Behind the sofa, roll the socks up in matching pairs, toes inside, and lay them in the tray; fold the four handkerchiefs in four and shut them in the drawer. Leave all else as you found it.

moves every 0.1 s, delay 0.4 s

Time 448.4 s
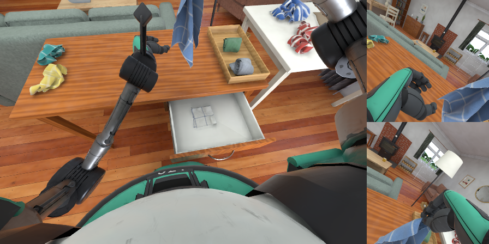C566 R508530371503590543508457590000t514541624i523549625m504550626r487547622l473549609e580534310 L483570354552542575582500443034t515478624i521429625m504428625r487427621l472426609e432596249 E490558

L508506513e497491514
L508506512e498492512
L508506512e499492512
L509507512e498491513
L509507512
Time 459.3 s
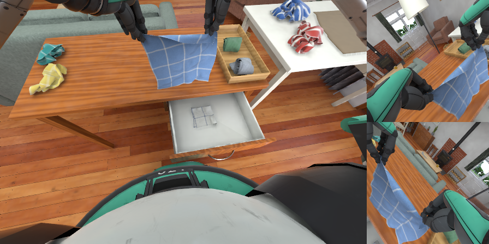C566 R522557352493599511448487584000t514542624i523549625m504550626r487547622l473549609e609542289 L472557343517597518483521404000t515457624i522448626m504454625r487453622l472451609e394551267 E490558

R499522502497500498500 L501510502498502500500
R499520503498500498500 L500510503498501500500
R499519503498500498500 L499511503498501500500
R499517504498500499500 L499511504498501500500
R499515509498500499500 L498512509498501500500
R498514514498500499500 L498513513498501501500
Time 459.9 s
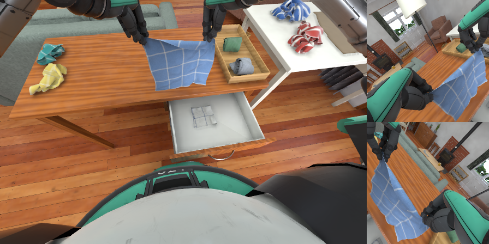C566 R521563352495599509447490584000t514542624i523549625m504550626r487547622l473549609e609544289 L472560344517597516481519404000t515457624i522448626m504454625r487453622l472451609e395552267 E490558

R497514517498500499500 L497514517498500501500
R497513518499500499500 L497513518
R497513517 L497513517499500500500
R497513516 L497513515
R498513515 L497514515
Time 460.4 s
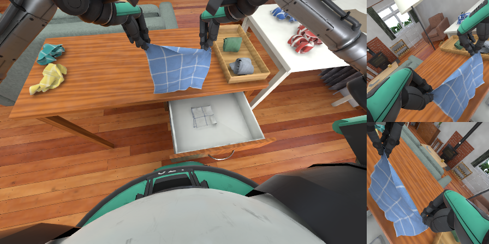C566 R521571355497600505447494584000t514542624i523549625m504550626r487547622l473549609e606547291 L471565347517598512480516403000t515457624i522448626m504454625r487453622l472451609e396554268 E490558

R498513515500500500500e493501505 L497514515
R498513515 L497514515
R498513516 L497513515
R498514516501500500500 L497513515
R497513516 L498512516502500500500
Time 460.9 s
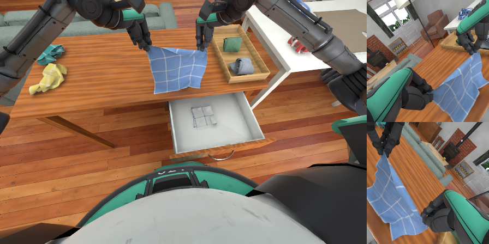C566 R519579365498600503446496584000t514542624i523549625m504550626r487547622l473549609e601550294 L470574356516598510479513403000t515457624i522448626m504454625r487453622l472451609e399556270 E490558

R498512515502500501500 L498512516502499499500
R498512515 L497512515503499499500e503501502
R498512516503500501500 L497512515503500499500
R497512516503500501500 L496512516503500500500
R498512516503500502500 L497512516503500500500
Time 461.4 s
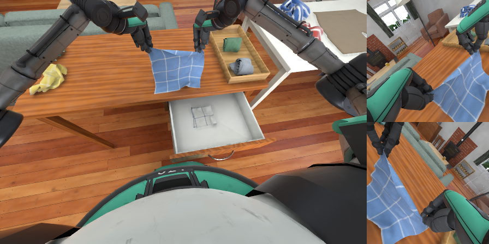C566 R518586373498600503446496584000t514542624i523549625m504550626r487547622l473549609e596552297 L468580364516598510479513403000t515457624i522448626m504454625r487453622l472451609e403558272 E490558

R497511517503500502500 L497512516503500499500
R498511517503500502500 L497511516503500499500
R497511517504500502500 L497511517504500499500
R498510517504500502500 L497510517505500499500
R498509517505500503500 L497510516506500499500
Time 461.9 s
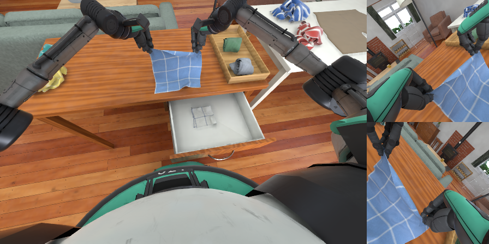C566 R516594382496600507446492584000t514542624i523549625m504550626r487547622l473549609e592555299 L466588373517597515480518404000t515457624i522448626m504454625r487453622l472451609e405559273 E490558

R498509517505501503500 L496509517506500499500
R498509516505501503500 L497509516505500499500
R499505510504500502500 L498505510504499499500
hold
L500499500
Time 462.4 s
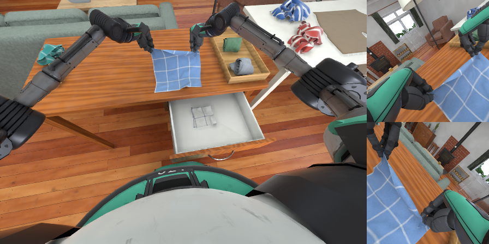C566 R514600392492599513447485583000t514542624i523549625m504550626r487547622l473549609e587558301 L465594382519596522480525405000t515457624i522448626m504454625r487453622l472451609e409562275 E490558

R500499499 L500499499500500500500
hold
L500500499
R499500496498502499500 L500500493501501501500
R499501491496504498500 L501501486502502501500
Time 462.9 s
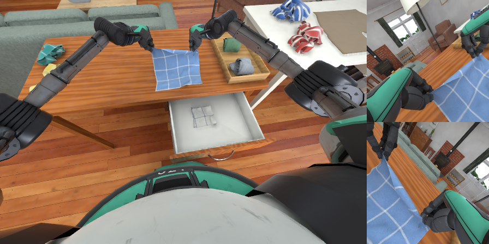C566 R513602396489598518447479582000t514542624i523548625m504550626r487547622l473549609e584560301 L464596387520594527481531407000t515457624i522448626m504454625r487453622l472451609e412563276 E490558

R500501488496504498500 L501502482503503501500
R501502487496504498500 L501502482503503501500
R501502488496503497500 L502503482503502501500
R501502488495502497500 L503503483503501500500
R502502487494500497500 L503504483504500499500
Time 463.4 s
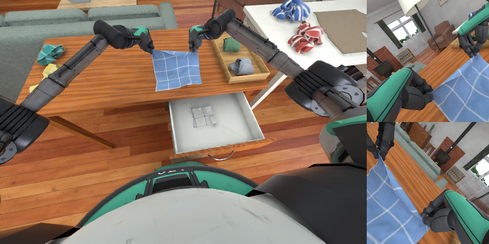C566 R513602394491598515450483585000t514542624i523549625m504550626r487547622l473549609e585560301 L464597383519594528479532408000t515457624i522448626m504454625r487453622l472451609e410564274 E490558

R502503486494500497500e504495501 L502504483504500498500
R502503487495500497500 L503505483504500498500
R502504487495500497500 L502506483504500499500e492507485
R502504488494500497500 L503506484505500499500
R502505488494500497500 L502507484504500499500
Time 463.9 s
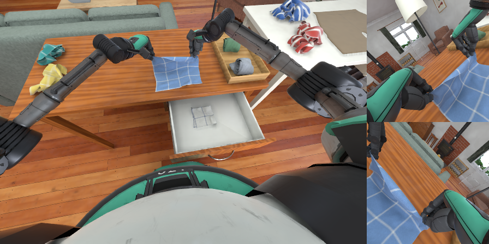C566 R514604387496600506453493588000t514542624i523549625m504550626r487547622l473549609e586560300 L466599374520592534476538411000t515457624i522448626m504454625r487453622l472451609e404568266 E490558

R501505489494500497500 L502509485504500498500
R501506489495500497500 L502509486504500498500
R501505490495500497500 L502511486504500499500
R502506490495500497500 L502511486504500499500
R501505491494500498500 L502512486504500499500
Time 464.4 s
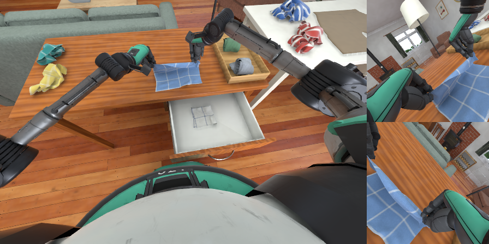C566 R515606381501600498453502588000t514542624i523549625m504550626r487547622l473549609e588558300 L467601367521589541477545414000t515457624i522448626m504454625r487453622l472451609e401573258 E490558

R501506492494500497500 L502511487504500499500
R501505493494500497500 L502512488504500499500
R501505493494500497500 L502513489504500499500
R501505493494500497500 L502514489504500499500
R501505494495499497500 L502513490504500499500
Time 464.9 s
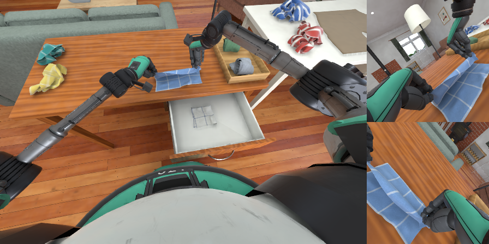C566 R516609374507599487453515587000t514542624i523549625m504550626r487547622l473549609e587559300 L468607359523585548478552418000t515457624i522448626m504454625r487453622l472451609e401579248 E490558

R501503496497499498500 L501508493
R500501498
hold
hold
L500500500
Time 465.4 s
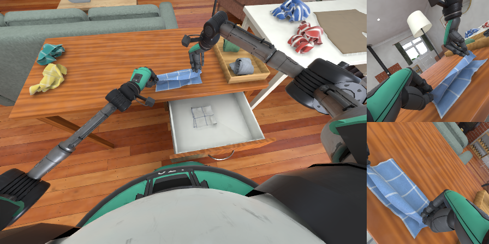C566 R517612371512597477454526585000t514542624i523549625m504550626r487547622l473549609e585558302 L469614354525581553479558421000t515457624i522448626m504454625r487453622l472451609e404586239 E490558

R500499500 L500499501
R500495502502501501500 L500492503498500500500
R500490504504501502500 L499485506497500501500
R500488506504500502500 L499482509496500501500
R500489506504500502500 L499483510496500501500
R499490507505500503500 L499484510496500501500
R499490508505500503500 L498485511496500501500
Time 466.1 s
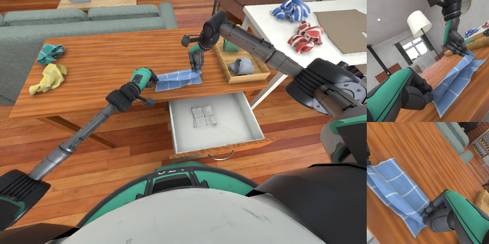C566 R517611371512597478454525585000t514542624i523549625m504550626r487547622l473549609e584558302 L469613354525581553479558421000t515457624i522448626m504454625r487453622l472451609e404586240 E490558

R500490508505500502500 L498485512496500501500
R499491509505500502500 L498485512496500501500
R499492509504500502500 L498486513496501501500
R499492510504500503500 L497486515496501501500e498484519
R498492512505500503500 L497487516496500501500e500485519
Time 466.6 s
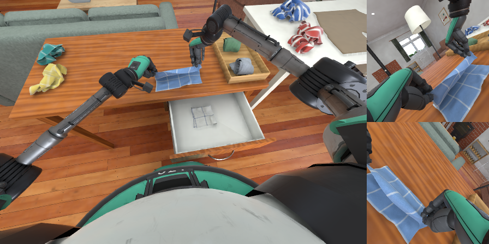C566 R516606375507599486454516587000t514542624i523549625m504550626r487547622l473549609e586558301 L469605359523585547479552417000t515457624i522448626m504454625r487453622l472451609e401579249 E490558

R498493513505500502500 L497489516496500501500e503487517
R498494513505500502500 L498491516497500501500e504489516
R499496512505500502500 L497492517497500501500
R498498513504500503500 L497496518497500501500
R498498515504500503500 L497497519497500501500
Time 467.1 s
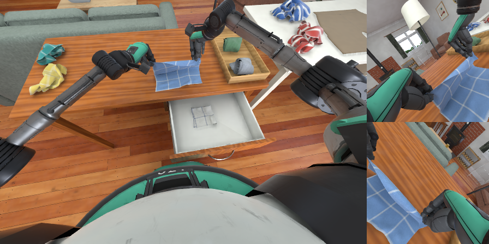C566 R516602380503600493453508588000t514542624i523549625m504550626r487547622l473549609e586557301 L467598366522588541477546414000t515457624i522448626m504454625r487453622l472451609e400572258 E490558

R498500516505500502500 L497498519497500501500
R498500516505500502500 L497498519497500501500
R497499515505500502500 L497499518497500501500
R497500515505500502500 L496500518497500501500
R498505516504500502500 L497504518
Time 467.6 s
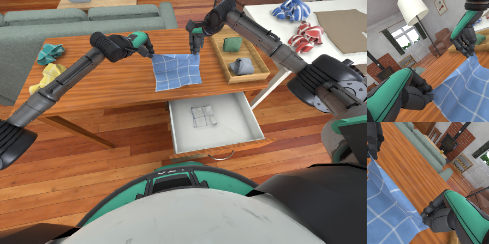C566 R514600388498600502453498588000t514542624i523549625m504550626r487547622l473549609e584557302 L466595376520592535476539411000t515457624i522448626m504454625r487453622l472451609e403567267 E490558

R498509516503500502500 L497509517
R499511512 L497511513501499500500
R499510507502500501500 L498510508
R500507498501500500500e503500499 L500507498
R501503489499500499500 L502504488502500500500
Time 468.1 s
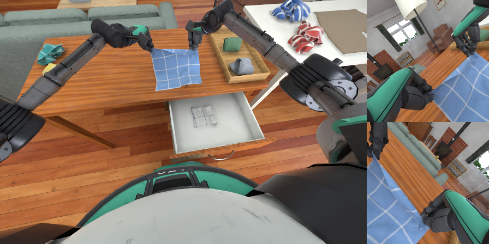C566 R513601397495599510453489588000t514542624i523549625m504550626r487547622l473549609e580558304 L464595386519594530476534409000t515457624i522448626m504454625r487453622l472451609e409563274 E490558

R503501483 L503502481
R504502479498500499500 L503501477502500499500
R504502480497500499500 L503501477503500499500
R503502483497500498500 L503503479503500499500
R502502485496500498500 L503504481503500499500
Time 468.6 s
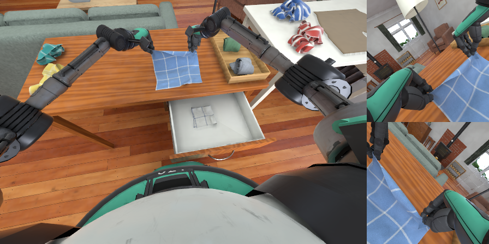C566 R512605398494599511453487587000t514542624i523549625m504550626r487547622l473549609e578558304 L463600387519593531476535409000t515457624i522448626m504454625r487453622l472451609e411564274 E490558

R502503485495500498500 L503505482504500499500
R502503485495500498500 L503506482504500499500
R502503486495500497500 L503506481504500499500
R502503487495500497500 L503506482504500499500
R502503487494500497500 L503508483504501498500e495508484
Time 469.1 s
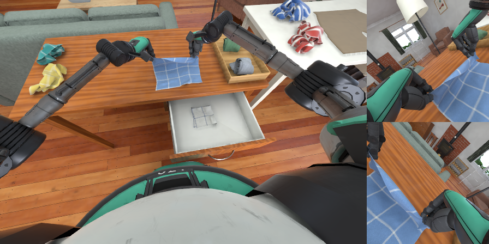C566 R514606389497600507453493588000t514542624i523549625m504550626r487547622l473549609e585560301 L465601376520591536477540411000t515457624i522448626m504454625r487453622l472451609e405570265 E490558

R502505487494500497500 L503509484504501498500e496508483
R502505488494500497500 L503510483504500499500e499510482
R501506488493500497500 L502511483504500499500e501513481
R501505489493500497500 L502511484504500499500e502513481
R501505490493500496500 L502512485504500499500
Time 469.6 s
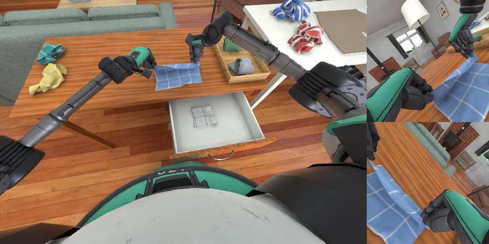C566 R515608382501600499453502588000t514542624i523549625m504550626r487547622l473549609e587559300 L467604368522588542478547415000t515457624i523448626m504454625r487453622l472451609e402576256 E490558

R501504491493500496500 L502511486504500499500
R501505491493500496500 L503513486504500499500
R501504491494500497500 L502512487504500498500
R501502494496500498500 L501508491503500499500
hold
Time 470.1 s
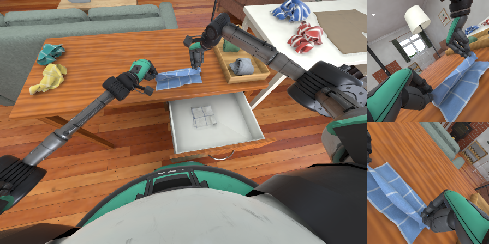C566 R517611375507599486454516587000t514542624i523549625m504550626r487547622l473549609e586559301 L468611359524584549478554419000t515457624i523448626m504454625r487453622l472451609e403582246 E490558

hold
hold
hold
R499495504502501501500 L500493504498500500500
R499491507503501501500 L499486508497500501500
